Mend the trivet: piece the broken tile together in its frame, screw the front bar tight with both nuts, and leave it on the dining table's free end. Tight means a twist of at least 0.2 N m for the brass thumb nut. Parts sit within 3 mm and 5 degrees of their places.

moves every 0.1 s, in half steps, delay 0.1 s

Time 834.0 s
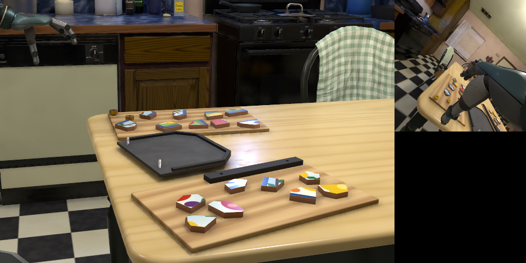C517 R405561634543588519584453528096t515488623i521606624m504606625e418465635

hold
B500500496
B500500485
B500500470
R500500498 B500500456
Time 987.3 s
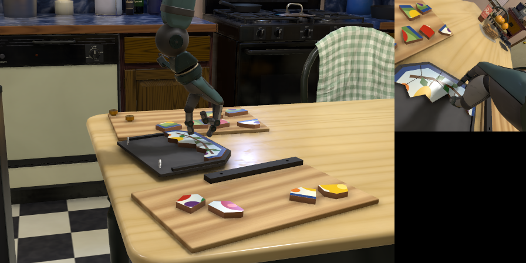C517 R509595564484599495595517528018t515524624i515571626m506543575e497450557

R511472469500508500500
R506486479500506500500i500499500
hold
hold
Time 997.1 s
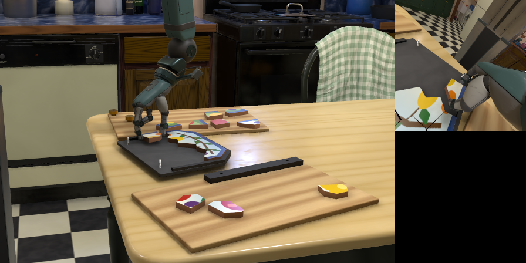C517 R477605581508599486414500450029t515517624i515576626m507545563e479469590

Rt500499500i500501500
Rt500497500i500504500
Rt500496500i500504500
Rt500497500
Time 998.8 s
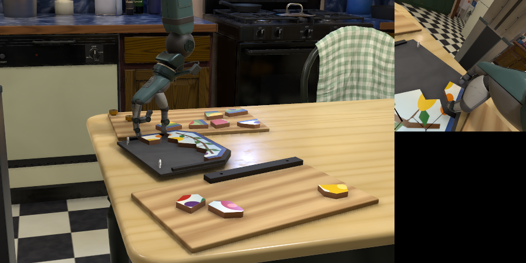C517 R477601580514599493414508450035t515512624i515581626m507543574e480460589

R497502488518498484500
R497510494509498491500
R500514500
R500514500
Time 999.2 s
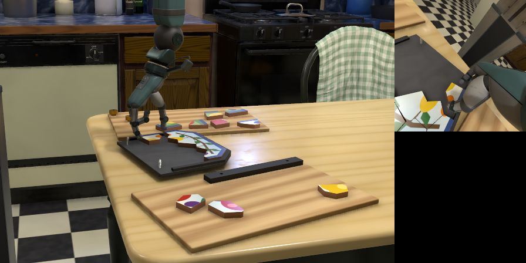C517 R477602578524597504416522450035t515512624i515581626m507543574e481458588

hold
hold
hold
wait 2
R504500500
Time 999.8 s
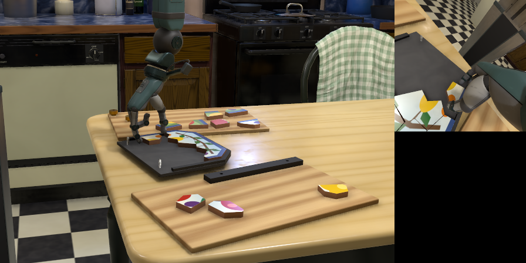C517 R477604578524597504416522450035t515512624i515581626m507543574e481459588

R506500501500502500500
R506500501
R506500503
R509500507
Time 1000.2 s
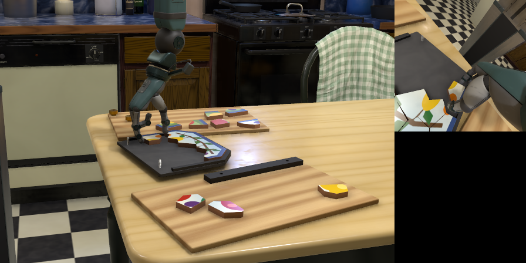C517 R479604579524597504416522451035t515512624i515581626m507543574e481459588

R511500509
R515500512
R518500514
R513500513
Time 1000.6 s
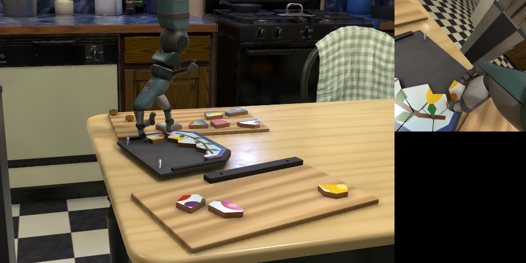C517 R482604581523597504416522451035t515512624i515581626m507543574e481459588

R509500509
R505500506
hold
hold
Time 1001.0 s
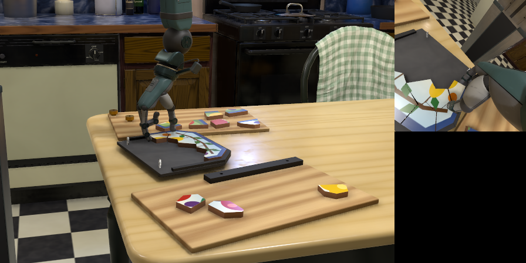C517 R483604582524597504416522451035t515512624i515581626m507543574e481460588

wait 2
R500492500
R500480500
R500460500500504496500
R498446502499512492500t500494500i500506499
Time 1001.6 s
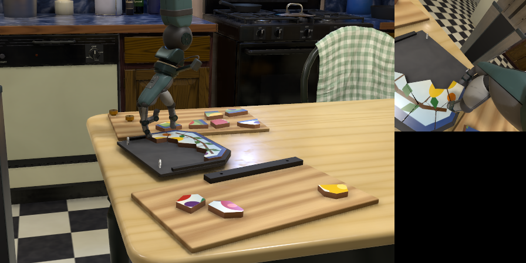C517 R483599582525597503416523452035t515512624i515581626m507543574e481455588

R497454508498526482500t500492500i500508499
R496470517499540474500
R497486523501550470500
R499498526503554470500
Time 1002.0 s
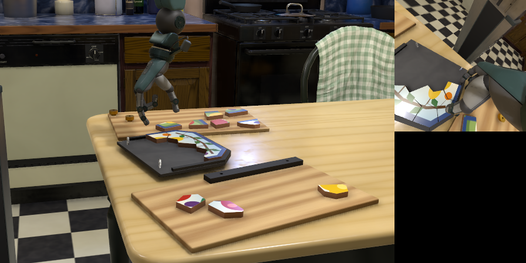C517 R483592585541591494411538475046t515505624i515589625m507543574e477446590

R499502528507556471500
R501502528509558473500
R503502528511558477500
R505502528514560478500
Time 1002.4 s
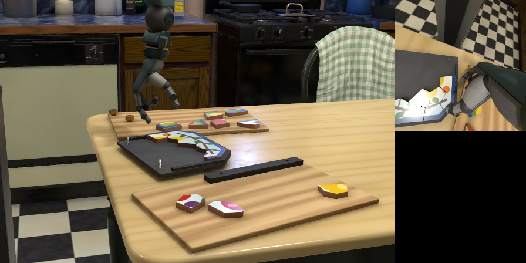C517 R483592591552583479418556515046t515505624i515589625m507543574e473445594

R505500528516562480500
R503500528518562482500
R503500528521562486500
R505500528523564487500
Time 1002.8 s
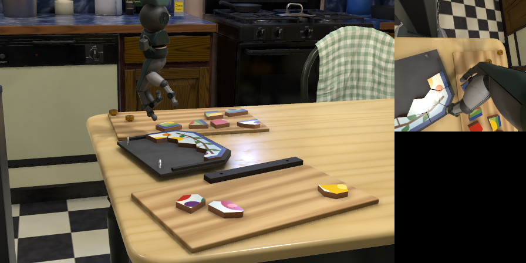C517 R484592597550580465443560556046t515505624i515589625m507543574e472445595

R505500528525564489500
R505498528527564493500
R505498528530566495500
R505498526532566496500
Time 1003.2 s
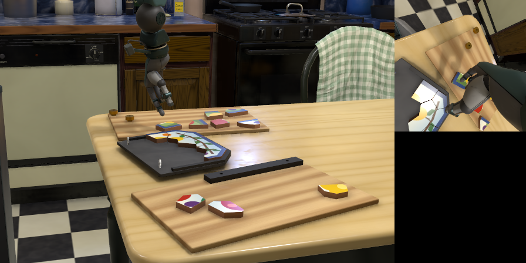C517 R485592603536584460481548586046t515505624i515589625m507543574e471445596

R505498524532564498500
R505498524534562502500
R505500524537562504500
R506506521539562504500
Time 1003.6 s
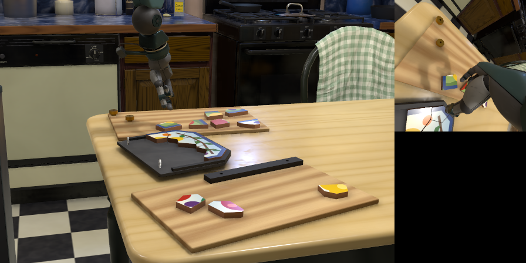C517 R486592608518594470524525594046t515505624i515589625m507543574e472446595

R506518517541560505500
R505530511539556508500
R503532506531542507500
R500524502521526504500
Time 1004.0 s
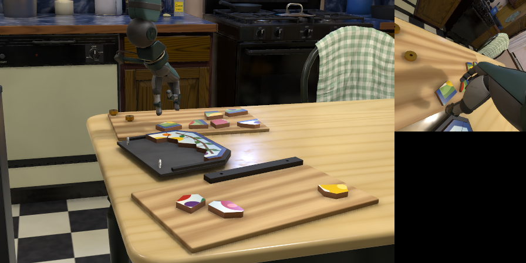C517 R486597612505600492558504581047t515505624i515589625m507543574e474456595

R500514500512514503500
hold
R500500500
hold
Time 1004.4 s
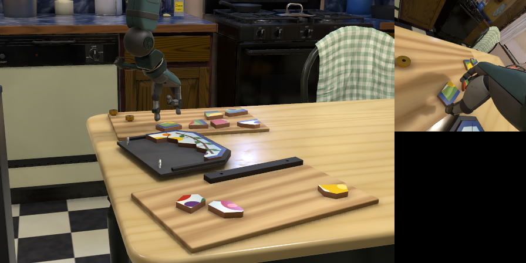C517 R486599612504600497564500577047t515505624i515589625m507543574e474459595

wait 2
R500504500
R500508500
R500516500500498500500
R502526500
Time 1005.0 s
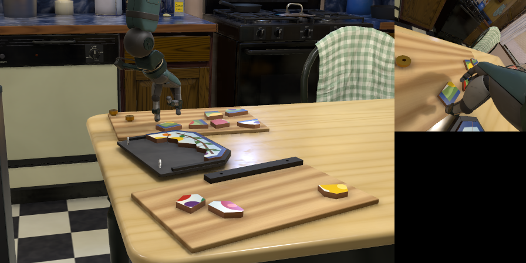C517 R486600612504600497563500577047t515505624i515589625m507543574e474460595

R502530500
R500530498500500500500t500502500i500498500
R500522498
R500510500
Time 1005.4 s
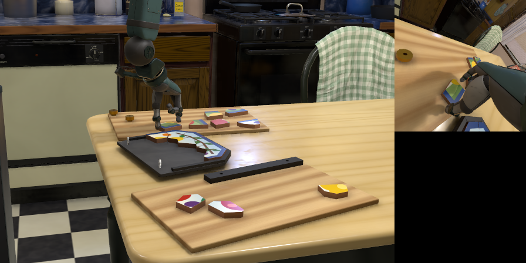C517 R486607612504600496563500578045t515506624i515588625m507543574e474466595

R500504500
hold
hold
Rt500505500i500493500
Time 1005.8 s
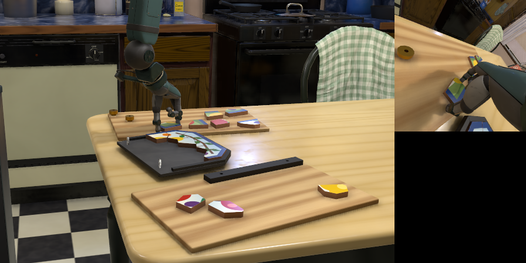C517 R487608612504600496563500578044t515507624i515587625m507543574e474467595

hold
Ri500494500
Rt500504500i500495500
Rt501503500i501496500
Rt501508500i501492500m500500497
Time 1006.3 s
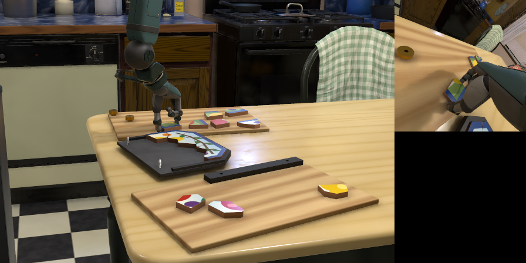C517 R487607612504600496563500578037t515510624i515581625m507543574e474467595

Rt501513499i502487499
Rm500500497
Rt500514499i501486499m500500497
Rt501514499m500500497
Rm500500497
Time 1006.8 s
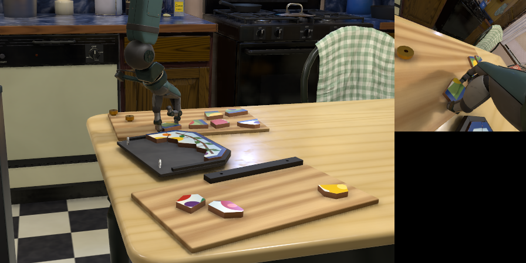C517 R487607612505600497563500578035t515512624i515580625m507543570e474467595

Ri501486498m500500497
hold
Rm500500497
R500500498502504502500
R502500498505512506500
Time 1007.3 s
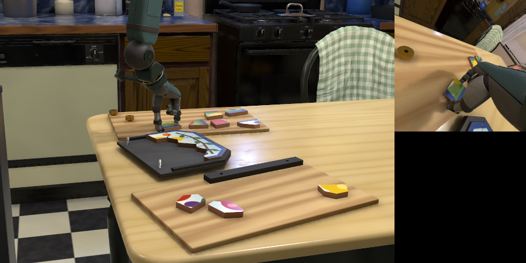C517 R487607612504600497563500578035t515511624i515580625m507543565e474467595

R504498498512526513500m500501498
R504498496520540520500
R503500494529550521500
R503500492533554520500
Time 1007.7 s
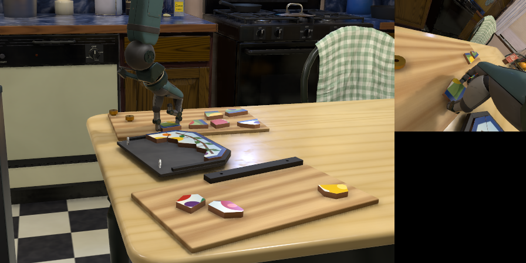C517 R487607612494599508579500561036t515511625i515580625m507544563e476468593

R501500492536552520500
R501502492538550518500
R501504492540544512500
R499504492535536508500
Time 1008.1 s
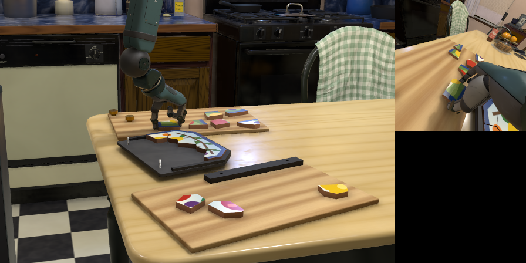C517 R487607612489592538596500528036t515511624i515579625m507544563e477474591

R497504494525522505500
R498502496512510503500t501511499i501490499
Rt500504500i500497500
Rt500499500i500501500
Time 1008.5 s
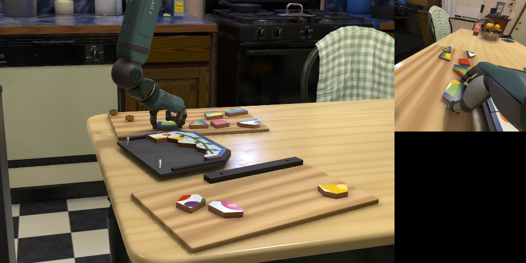C517 R487607611493585553599500514036t515511624i515580625m507544563e477478590

Rt500497500i500503500
Rt500495500i500504500
Rt500494500i500507500m500499505
Rt500497500i500505500m500500506
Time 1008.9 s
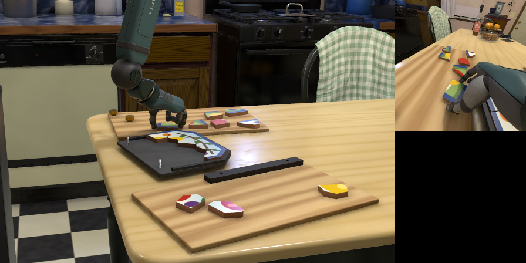C517 R487607611493585553599500514042t515507625i515584625m507544563e477478590

Rm500500506
Rm500500506
hold
Rm500500503
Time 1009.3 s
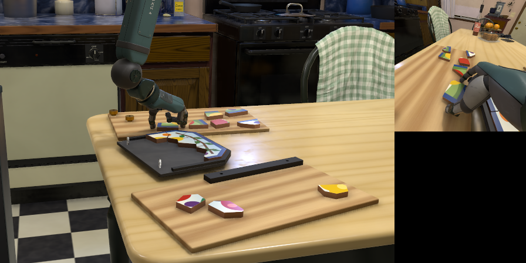C517 R487607611493585553599500514045t515505625i515588625m507544572e477478590

hold
hold
R502494500496496498500m500500501
R502486502490490497500
R501476506475478495500
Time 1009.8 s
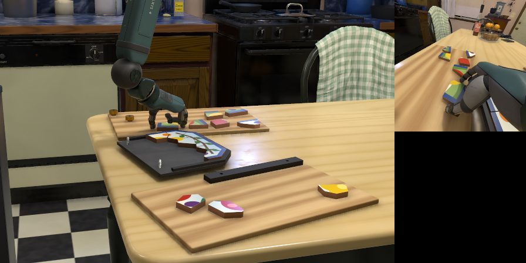C517 R487606611492586551599499516046t515505625i515588625m507544574e477476590

R501470508465464492500t500504500i500496500
R501476508458454487500t500503500
R499488508458448483500t500503500
R497496510462444480500t500503500i500496500m500500499
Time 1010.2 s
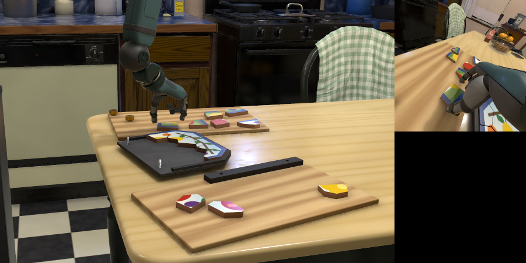C517 R487602611490596524590499543041t515508625i515584625m507544574e477464592

R497498510465442476500t500501500i501500500m499500500
R495498507469440473500i500501500
R494500505472440469500
R493500505476442466500
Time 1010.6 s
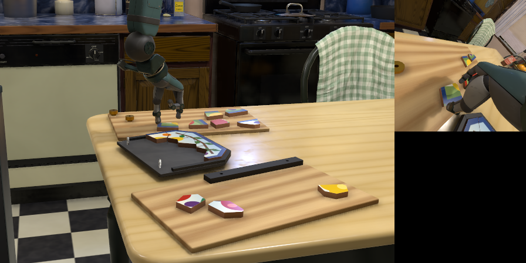C517 R487602612504600497564500577039t515509625i515584625m506544574e474461595

R490502503480442464500m501500500
R490502501483444460500
R492502499485450459500
R494502499490464469500
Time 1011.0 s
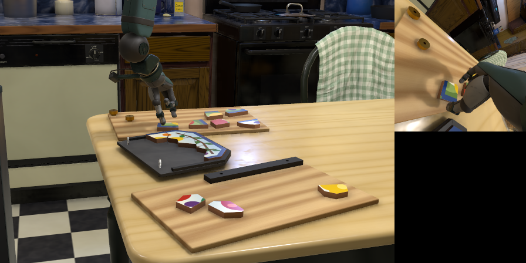C517 R486602612535593491527499596040t515509625i515584625m506544574e471464598

R496502500496478478500
R498502500499490488500
R498502500500496496500
R500500500
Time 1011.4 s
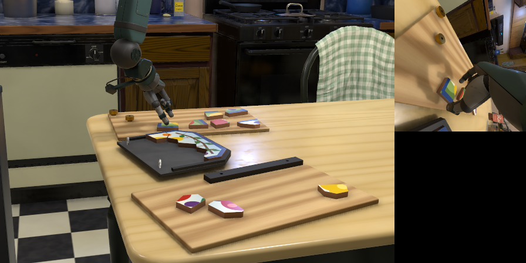C517 R486602612548587494512500599040t515509625i515584625m507544574e470467598

hold
hold
R498504498
R498510498500498498500
R498518498
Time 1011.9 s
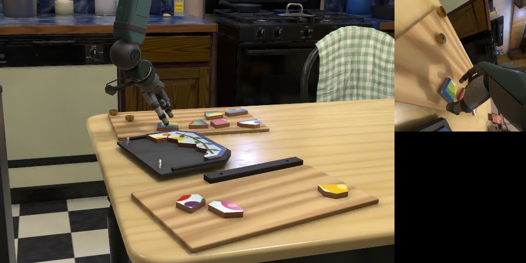C517 R486603612549587494512500599040t515509625i515584625m507544574e470468598

R498526498
R498522498t501504500i501495500m500500499
R498514500t500502500i500498500m499500500
Rt500504500i500495500
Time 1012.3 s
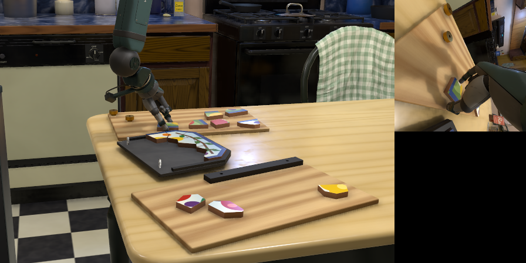C517 R486607612549587494511500599036t515511625i516581625m506544574e470473598

Rt500500499i499501500
Rt500504500i500495500
Rt500504500i500495500
Rt500505500i500495500
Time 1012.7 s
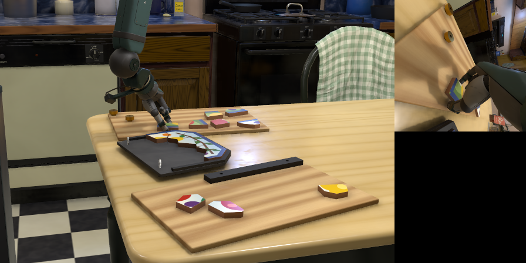C517 R486607612549587494511500599031t515515624i515578625m506544574e470473598

Rt500504500i500495500
Rt500502500i500497500
Rt501507499i501492499m501500498
Rt501512498i501487497m501500497
